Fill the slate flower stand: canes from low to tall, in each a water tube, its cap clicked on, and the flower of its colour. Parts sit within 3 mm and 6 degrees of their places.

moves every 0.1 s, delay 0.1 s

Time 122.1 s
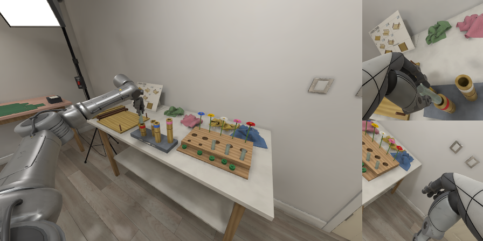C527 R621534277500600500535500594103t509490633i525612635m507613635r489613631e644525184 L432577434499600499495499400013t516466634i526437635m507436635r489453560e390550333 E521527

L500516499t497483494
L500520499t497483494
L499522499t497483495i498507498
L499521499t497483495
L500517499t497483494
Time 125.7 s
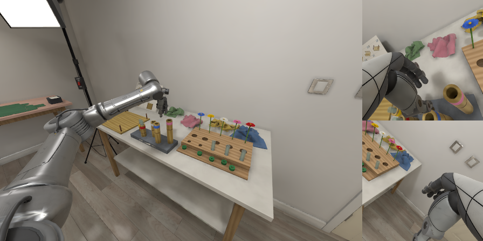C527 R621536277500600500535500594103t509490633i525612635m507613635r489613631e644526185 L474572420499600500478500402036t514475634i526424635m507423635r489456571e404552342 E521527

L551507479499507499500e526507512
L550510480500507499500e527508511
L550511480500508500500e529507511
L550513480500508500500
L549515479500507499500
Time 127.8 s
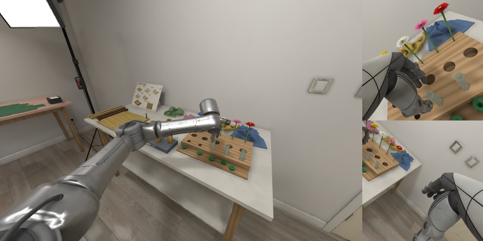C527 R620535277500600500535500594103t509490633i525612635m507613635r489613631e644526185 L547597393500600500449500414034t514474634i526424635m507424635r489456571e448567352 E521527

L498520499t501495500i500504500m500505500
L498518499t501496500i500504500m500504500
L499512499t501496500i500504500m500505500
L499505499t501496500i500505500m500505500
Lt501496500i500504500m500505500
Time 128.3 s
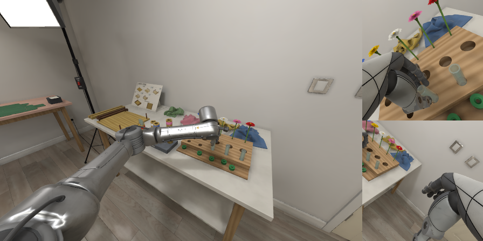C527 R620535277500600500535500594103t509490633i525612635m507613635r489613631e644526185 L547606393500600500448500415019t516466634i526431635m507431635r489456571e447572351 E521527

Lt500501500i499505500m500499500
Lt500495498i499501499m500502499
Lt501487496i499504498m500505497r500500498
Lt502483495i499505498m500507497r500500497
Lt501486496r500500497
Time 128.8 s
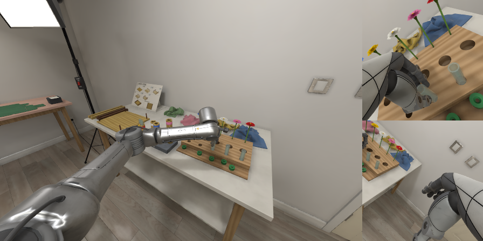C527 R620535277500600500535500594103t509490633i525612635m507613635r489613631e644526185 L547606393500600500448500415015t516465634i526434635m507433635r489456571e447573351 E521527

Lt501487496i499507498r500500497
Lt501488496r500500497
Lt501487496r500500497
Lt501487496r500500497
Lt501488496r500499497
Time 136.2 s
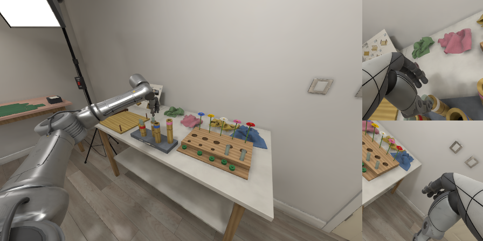C527 R621535277500600500535500594103t509490633i525612635m507613635r489613631e644526185 L459574430502600502484503401036t514475634i526423635m507423635r489456571e398552339 E521527

L549496476500507500500
L550500476499507500500
L550504476499508500500e521503511
L550507477499508501500e523503512
L549508476500508500500
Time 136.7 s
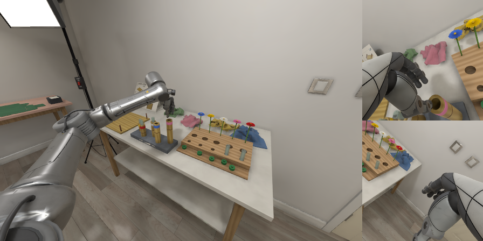C527 R621535277500600500535500594103t509490633i525612635m507613635r489613631e644526185 L484572418501600502471502404036t514475634i526423635m507423635r489456571e408553344 E521527

L549510476499508500500
L548511477499508500500
L548513477500509500500
L548513477500508500500
L548514477499508500500
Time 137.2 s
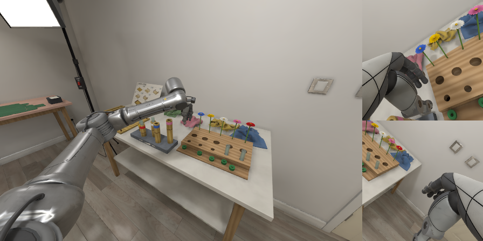C527 R621535277500600500535500594103t509490633i525612635m507613635r489613631e644526185 L513579405500600501456501410036t514475634i526423635m507423635r489456571e424558350 E521527

L547515477499508500500e532508506
L546516477500508500500e532507505
L546516477500507500500
L547516477500506499500
L547516477500505499500
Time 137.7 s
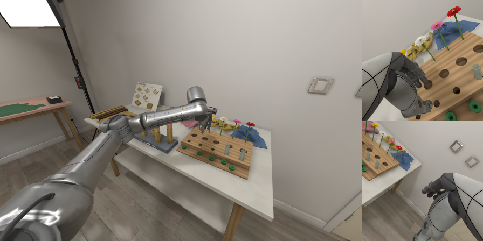C527 R620535277500600500535500594103t509490633i525612635m507613635r489613631e644526185 L535586395499600500445500416036t514475634i526423635m507423635r489456571e438561352 E521527

L546517477
L543516479500502500500
L538515482
L526512487
L515509492e515502498
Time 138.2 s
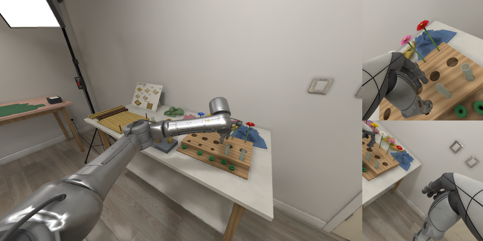C527 R620535277500600500535500594103t509490633i525612635m507613635r489613631e643526185 L559595384499600500441499420036t514475634i526423635m507423635r489456571e458566352 E521527

L505504496e506501499
Le502502499
hold
hold
L499504500t500499500i500501500m500502500
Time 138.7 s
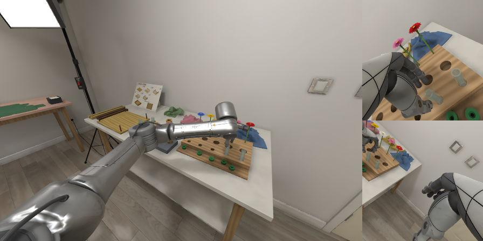C527 R620535277500600500535500594103t509490633i525612635m507613635r489613631e644526185 L563598382499600500441500420036t514475634i526423635m507423635r489456571e461567351 E521527

L500508500t501495500i500504500m500505500
L499515500500499499500
L499519499i500504500m500505500
L499517499t500497500i500504500m500505500
L499511500i500504500m500505500
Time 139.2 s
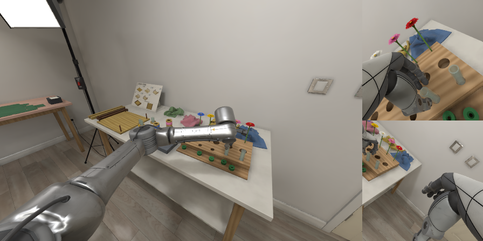C527 R620536277500600500535500594103t509490633i525612635m507613635r489613631e644526185 L563604382500600500441500419026t515470634i526427635m507429635r489456571e461571350 E521527

L499504500t500497500i500504500m500505500
Lt500497500i500504500m500505500
Lt501497500i500505500m500505500
Lt500501500i500505500m500500499
Li500505500m500499499
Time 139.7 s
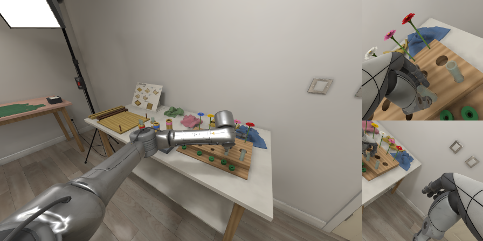C527 R620536277500600500535500594103t509490633i525612635m507613635r489613631e644526185 L564607382500600500441500419017t516468634i526434635m507435636r489456571e461573350 E521527

Li500505500
Lt501494499i499501499m500503499
Lt501487497i499503498m500506498r500500498
Lt501489498m500505499r500500497
Lt501489497i499505498m500505498r500500497
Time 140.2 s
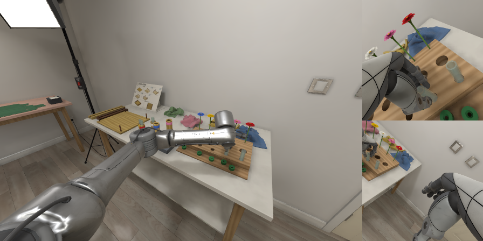C527 R620536277500600500535500594103t509490633i525612635m507613635r489613631e644526185 L564607382500600500441500419015t516467634i526437635m507435635r489456571e461573350 E521527

Lt501488497i499506498m500506498r500500497
Lt501487496i499507498m500507497r500500497
Lt501487496r500500497
Lt501487496r500499497
Lt501488497r500499497
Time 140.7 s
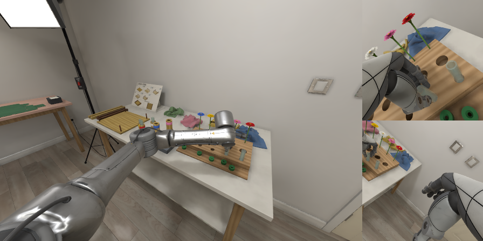C527 R620536277500600500535500594103t509490633i525612635m507613635r489613631e644526185 L564607382500600500441500419014t516466634i526437635m507435635r489456565e461573350 E521527

Lt501488497i498506498r500499497
Lt501488497r500499497
Lt501487496m499507497
Lt501487496r500499499
Lt501487496
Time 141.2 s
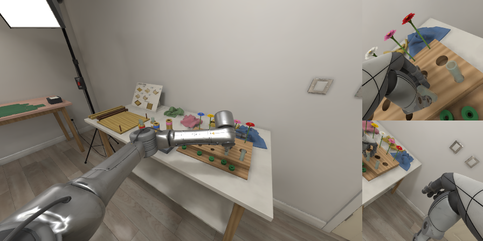C527 R620536277500600500535500594103t509490633i525612635m507613635r489613631e644526185 L564607382500600500441500419014t516466634i525437635m507436635r489454561e461573350 E521527

Lt501488497
Lt501488497
L498493499t501488497
L498486499t501487496
L498474500t500487496
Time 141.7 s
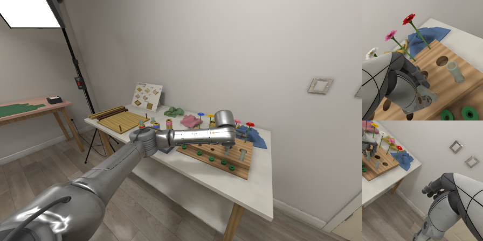C527 R620536277500600500535500594103t509490633i525612635m507613635r489613631e644526185 L563605382500600500441500419014t516467634i525437635m507436635r489454560e461573350 E521527

L497465500t500487496e503476504
L491456503500498500500t500488497
L484452505500496500500t500488496
L476452508500495500500t500488496
L470455510500495500500t500485496i499507498m500507497
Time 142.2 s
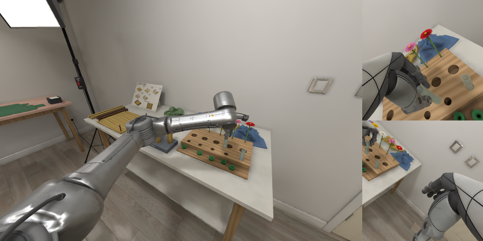C527 R620535277500600500535500594103t509490633i525612635m507613635r489613631e643525185 L559585384500600500444501417014t516466634i525437635m507436635r489454560e459561352 E521527

L465458512500495501500t500484495i499508497m500508496
L462461512500495501500t501482494i499509497m499509496
L460464512499494500500t501482494
L458466513499494500500t500482494e473479499
L457468513500494500500t500483494e472480498
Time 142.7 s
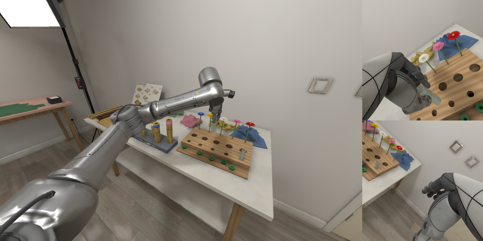C527 R620535277500600500535500594103t509490633i525612635m507613635r489613631e644526185 L541565390501600500453500412013t516466634i526437635m506436635r489454560e448550353 E521527

L455470513500494500500t500483495e473483497
L454472513500494501500t500485495i498508497e476487497
L453474514500494501500t500487496i498507497m500508497e475489496
L453476514500494500500t500485495i498508497e474489495
L451479514500494500500t500486496i498507498m500507497e474490494
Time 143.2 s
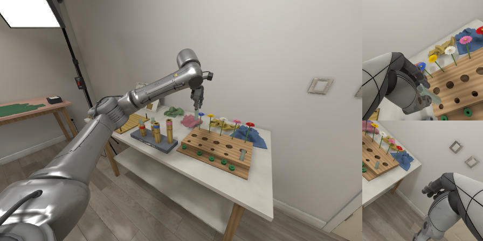C527 R620536277500600500535500594103t509490633i525612635m507613635r489613631e644526185 L518551398500600500463500407013t516466634i526437635m506436635r489454560e433542351 E521527

L450480514500494501500t499488497i499506498m500506497e472491492
L449482514500493500500t499488497
L449485514500494500500t499488497
L449489515500494500500t499487496i499505498
L448492515500494501500t499486496
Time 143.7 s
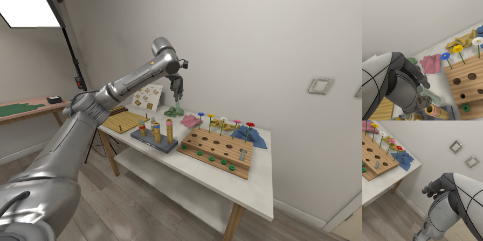C527 R621535277500600500535500594103t509490633i525612635m507613635r489613631e644526185 L492542405501600500473500404014t516467634i526438635m506436635r489454560e418538347 E521527

L448496515500494501500t499484495i498506498m500507497
L449503514500495500500t499487496m500507497
L451512513500495500500t499485496i499507498
L460522511500495500500t499483495i499509497m500508497
L471529508500496500500t499482494m500509496e479512490
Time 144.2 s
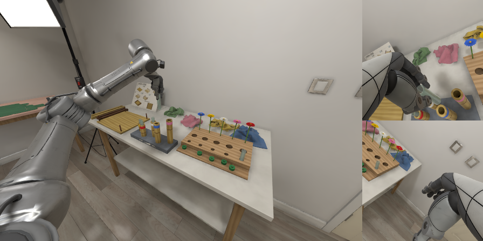C527 R621535277500600500535500594103t509490633i525612635m507613635r489613631e644526185 L467544413500600500483500402014t516466634i526437635m506436635r489454560e404539341 E521527

L484535504500497501500t499485495i498507497m500508496e484513492
L494537501501498501500t498488496i498505498m500507497
L500530499t498488496
L501519499t498488496
L500508499t498488496
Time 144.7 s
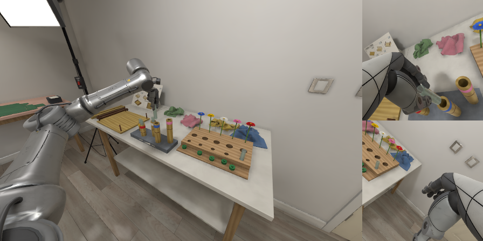C527 R621535277500600500535500594103t509490633i525612635m507613635r489613631e644525184 L461560415500600501486501401014t516467634i525437635m507436635r489454560e395546337 E521527

Lt498488496
L500499498t498488497m500506498
Lt498488497
L500500499t498488497
L500503499t498487496
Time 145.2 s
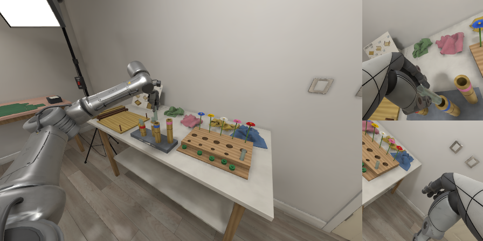C527 R621535277500600500535500594103t509490633i525612635m507613635r489613631e644525185 L461562415500600501486501401014t516467634i525437635m507436635r489454560e395547336 E521527

L500507498499500500500t498488497
L500510498t498488497m499507497
L500511499t498488497
L500513499t498488497
L499515499t498488496i500505498
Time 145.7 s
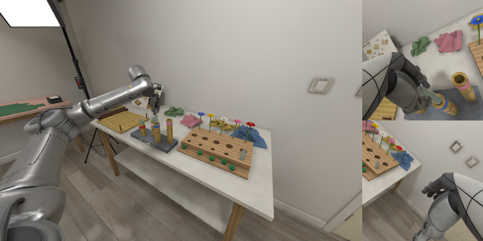C527 R621535277500600500535500594103t509490633i525612635m507613635r489613631e644525185 L462566415500600500486500401014t516467634i525437635m506436635r489454560e394549336 E521527

L499518499t498487496
L499521499t498487496
L500521499t498488497i499505499
L500519499t497488497
L500514499t497488497
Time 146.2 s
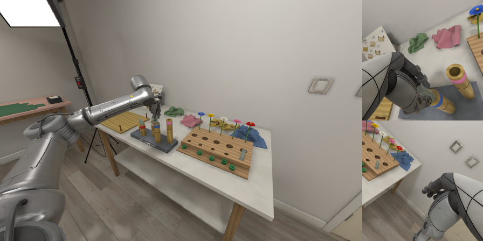C527 R621535277500600500535500594103t509490633i525612635m507613635r489613631e644525184 L462578415500600500486500401014t516467634i526437635m506436635r489454560e392554335 E521527

L499510499t497488496
L499505499t497488496
Lt497488496
Lt497488497
Lt497488497
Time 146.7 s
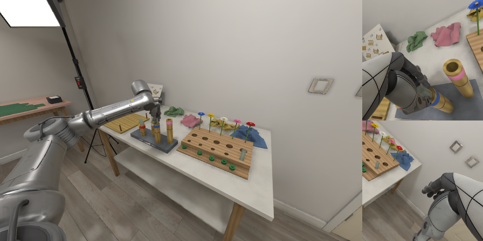C527 R621535277500600500535500594103t509490633i525612635m507613635r489613631e644525185 L462581415500600500486500401014t516467634i526437635m506436635r489454560e392556335 E521527

Lt498491498i499504499m500505498
L500498499t499497499i500501499m500502499
Lt500500499i500499500m500499500
Lt500501500
Li500499500m500499500
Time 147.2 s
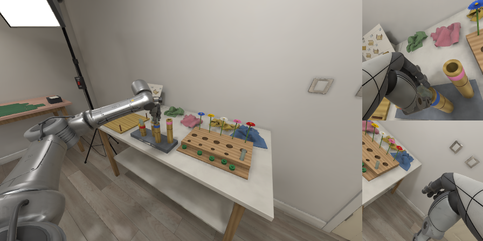C527 R621535277500600500535500594103t509490633i525612635m507613635r489613631e644525185 L462580415500600500486500401016t516468634i526436635m506435635r489454560e392556335 E521527

Lt500501500i500499500m500499500
Lt500502500i500497500m500497500
Lt499505500i500493500m500493500r500501503
Li500492500r500501506
L499499499t500502500r500501506
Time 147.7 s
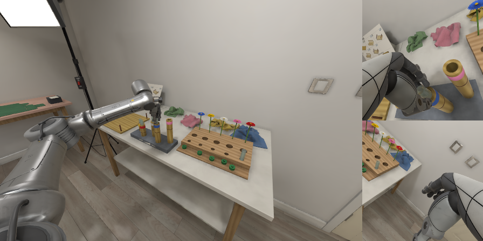C527 R621535277500600500535500594103t509490633i525612635m507613635r489613631e644525185 L462580415500600500486500401028t515473634i526429635m506428635r489455564e392556335 E521527

Lt500499500r500501506
L499498499t500499500i500498500m500498500r500501505
L499492499t500502500i500496500m500496500
L500485499
L502476498
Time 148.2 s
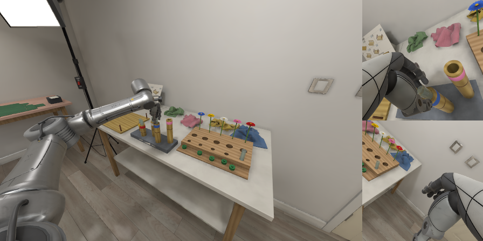C527 R621535277500600500535500594103t509490633i525612635m507613635r489613631e644525184 L462578415500600500486499401033t515473634i526424635m507425635r489456571e392555335 E521527

L506472497t500501500
L518476493500502500500
L532484489500505500500e517494511
L544493485500507500500
L550500482500508500500
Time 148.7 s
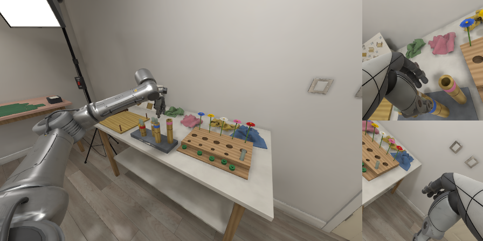C527 R621535277500600500535500594103t509490633i525612635m507613635r489613631e644526185 L471569412500600500482500402035t514475634i526423635m507423635r489456571e397551338 E521527

L552507480500509500500
L552509480500510499500
L552511480500511499500
L551512481500511499500
L551513481500511500500e531507511
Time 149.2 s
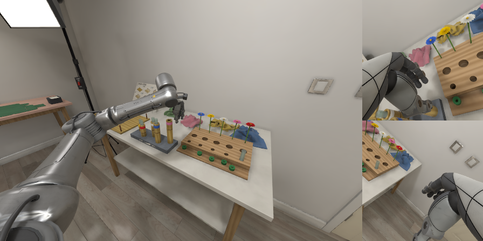C527 R621536277500600500535500594103t509490633i525612635m507613635r489613631e644526185 L499573402500600500465500406035t514475634i526423635m507423635r489456571e411555345 E521527

L551514480500511500500
L550515479500510499500
L550515480500510499500
L550515480500510499500
L550515480500510499500
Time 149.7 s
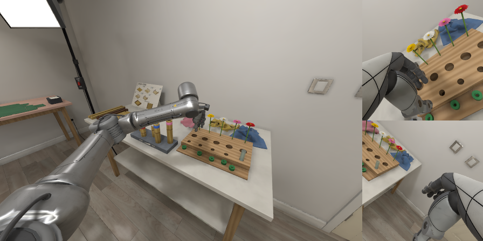C527 R620536277500600500535500594103t509490633i525612635m507613635r489613631e644526185 L528582391500600500447499415035t514475634i526423635m507423635r489456571e432561351 E521527

L550515480500510499500
L550514480501509499500
L550513480501507499500e541505501
L550514479500505499500
L550513480500503499500
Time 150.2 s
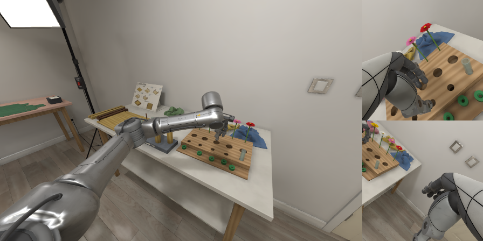C527 R620535277500600500535500594103t509490633i525612635m507613635r489613631e644525185 L553588382500600500436500423036t514475634i526423635m507423635r489456571e449563352 E521527

L549512481
L547511482
L542510483
L530509488
L518506493
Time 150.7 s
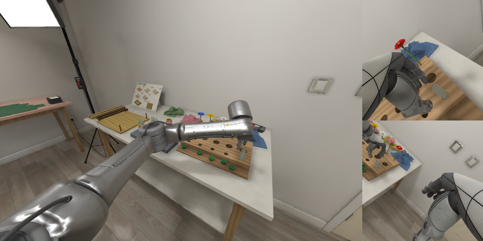C527 R620535277500600500535500594103t509490633i525612635m507613635r489613631e643525185 L578595373500600499434499425036t514475634i526423635m507423635r489456571e474566348 E521527

L507503497
hold
L498499500
hold
hold
